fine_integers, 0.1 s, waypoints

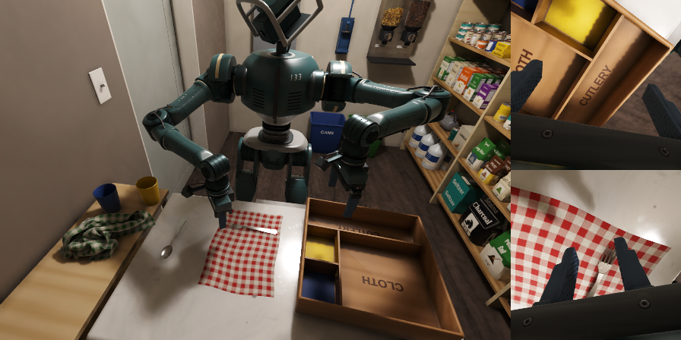R 496 -129 918, -2 -1 -100, -84 -54 2, 40. L 475 213 1050, -1 0 -100, -97 -25 1, 110. Base. Camera 1021 48 1535, -79 -10 -61, -15 99 2
49597,-12923,91840,27434,-14979,-139,4004,47519,21350,105020,24768,-19214,-51,11000,0,0,0

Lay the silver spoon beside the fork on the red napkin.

51612,-19700,91840,29913,-9348,-156,4004,47632,21309,104980,24770,-19214,-54,11000,65,4,-1
